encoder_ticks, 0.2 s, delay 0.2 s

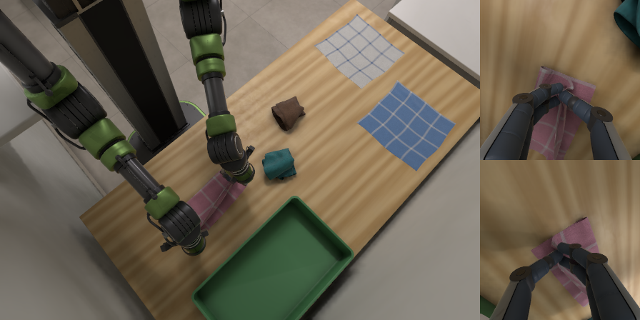R joints -2 11 68 -9 -59 -156, 508 -204 822, -31 10 -94, -89 30 33, 0, tips 0 -4 145, 12 5 147, -12 4 147. L joints -31 10 67 158 60 55, 465 1 818, -22 -6 -97, 94 26 -23, 0, tips 0 7 145, 12 -3 146, -12 -5 147. Torso joints 784. Base. Camera 675 -167 1750, -24 23 -94, 68 74 1
2025,2168,2817,1949,1377,273,0,0,-4,145,12,5,147,-12,4,147,1690,2163,2814,3844,2735,2674,0,0,7,145,12,-3,146,-12,-5,147,784,0,0,2048

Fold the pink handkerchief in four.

2025,2196,2744,1945,1416,289,0,0,20,130,12,-17,136,-12,-17,136,1692,2178,2767,3828,2705,2704,0,0,-19,130,12,15,136,-12,16,136,784,0,0,2048
